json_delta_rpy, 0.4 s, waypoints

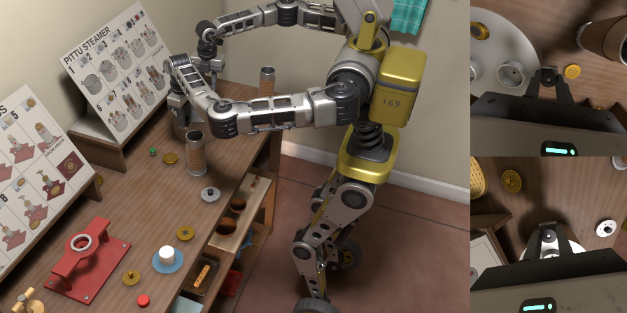R 558 -38 119, 0 0 -100, -98 -17 0, 29. L 540 177 118, 0 0 -100, 3 100 0, 28. Base. Camera -80 1208 1051, 29 -68 -68, -92 -40 1

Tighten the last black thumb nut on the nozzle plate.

{"right": {"position": {"x": 0.4, "y": -0.9, "z": -0.1}, "rotation": {"roll": 0.0, "pitch": 0.0, "yaw": -27.0}, "grip": 0.35}, "left": {"position": {"x": 0.3, "y": 0.1, "z": 0.2}, "rotation": {"roll": 0.1, "pitch": -0.1, "yaw": 8.8}, "grip": 0.39}}
